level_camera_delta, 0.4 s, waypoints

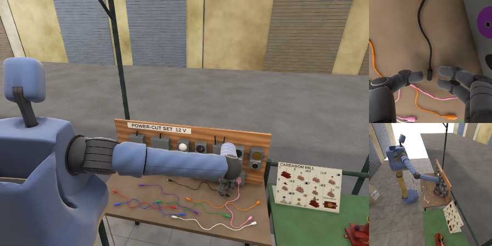R 284 1171 1194, 10 99 -10, 72 0 70, 29, tips 0 -27 158, 15 25 160, -15 25 160. Base. Camera 1197, -1 46 89, 100 1 0

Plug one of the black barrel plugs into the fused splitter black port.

R498517500500499499492t500505499i500495499m500495499 B500500500
